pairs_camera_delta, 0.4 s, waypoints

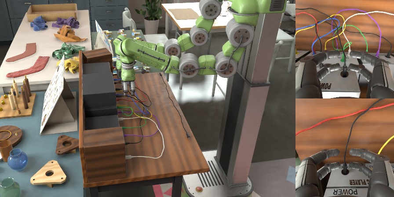R -162 -116 2016, -2 85 53, 18 52 -83, 21, tips 19 -18 130, 18 18 130, -18 18 130, -18 -19 130. L -100 -26 1644, -2 85 52, 18 52 -84, 21, tips 18 18 130, 18 -19 130, -18 -18 131, -18 18 131. Base. Camera 1022, 1 -85 -53

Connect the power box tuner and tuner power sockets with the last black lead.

R: position x=+17 y=-29 z=-15 rotation rx=+0.0 ry=+0.3 rz=-0.3 grip=-1 thumb thumb_x=+0 thumb_y=+0 thumb_z=+0 index index_x=+0 index_y=+0 index_z=+0 middle middle_x=+0 middle_y=+0 middle_z=+0 ring ring_x=+0 ring_y=+0 ring_z=+0 | L: position x=+21 y=-17 z=-5 rotation rx=+0.0 ry=+0.2 rz=-0.4 grip=+1 thumb thumb_x=+0 thumb_y=+0 thumb_z=+0 index index_x=+0 index_y=+0 index_z=+0 middle middle_x=+0 middle_y=+0 middle_z=+0 ring ring_x=+0 ring_y=+0 ring_z=+0
